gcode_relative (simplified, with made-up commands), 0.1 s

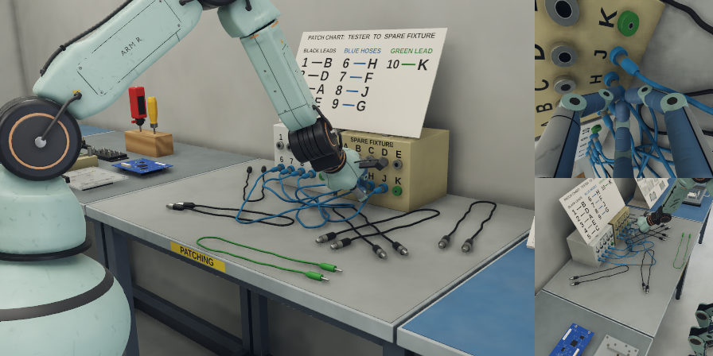R 634 -107 55, 80 16 -58, -60 20 -77, 5, tips 0 -13 147, 10 4 143, -8 3 143. Base. Camera -370 -846 415, 67 69 -26, 71 -70 -4

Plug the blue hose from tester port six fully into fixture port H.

G91 G1 X2.9 Y0.0 Z0.2 A0.0 B0.0 C0.0 S2.4
M100 (base) -0.3 0.0 0.0
